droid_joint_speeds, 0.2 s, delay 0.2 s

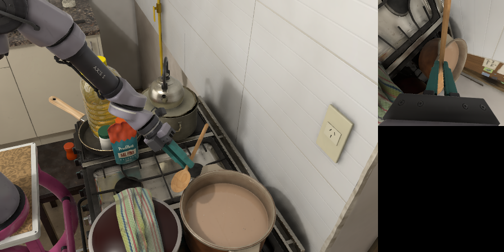R joints -1 20 4 131 -110 37 -143, 761 -172 1093, 54 -45 -71, 55 -45 70, 10. Camera 528 -789 1803, 27 71 -65, 94 -35 1

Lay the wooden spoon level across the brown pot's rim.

[0.39, 0.12, -0.11, -0.10, -0.74, -0.20, 0.46, 1.00]
